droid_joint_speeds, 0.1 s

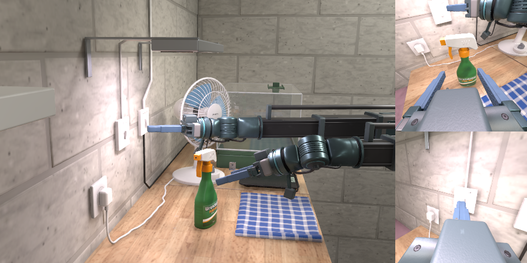R joints -14 162 162 100 -14 -99, 963 123 269, 88 47 4, 47 -88 0, 0. L joints 12 28 57 49 -39 -59, 729 195 160, 85 -31 -42, -36 -93 -5, 80. Torso joints 641. Camera 653 1167 487, 16 -97 -20, -99 -17 1

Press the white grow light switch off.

[-0.03, 0.061, 0.061, 0.11, 0.02, -0.11, 1.00, 0.00, -0.001, -0.001, 0.00, 0.00, 0.00, 0.00, 0.000]
